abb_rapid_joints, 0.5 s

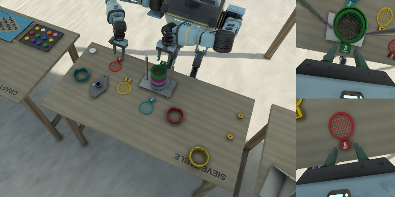R joints 132 91 -114 134 70 -71 46, 388 -395 59, 26 -1 -97, 2 -100 1, 53. L joints 142 4 -99 110 94 -80 105, 404 -53 174, 26 0 -97, 1 -100 0, 53. Torso joints 367. Base. Camera 1297 247 1241, -48 -22 -85, -42 91 1
T_ROB_R: MoveAbsJ [131.9,90.6,-114.3,134.5,69.7,-71.2,46.1], vmax, fine, tool0;
T_ROB_R: g_MoveTo 52.9;
T_ROB_L: MoveAbsJ [142.0,4.0,-99.1,109.6,94.0,-79.8,104.9], vmax, fine, tool0;
T_ROB_L: g_MoveTo 52.9;
Set_torso [367.0];
Set_base [0.0,0.0,0.0];

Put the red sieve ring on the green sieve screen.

T_ROB_R: MoveAbsJ [131.9,90.6,-114.3,134.5,69.7,-71.2,46.2], vmax, fine, tool0;
T_ROB_L: MoveAbsJ [141.5,9.0,-97.2,97.8,95.9,-80.6,77.8], vmax, fine, tool0;
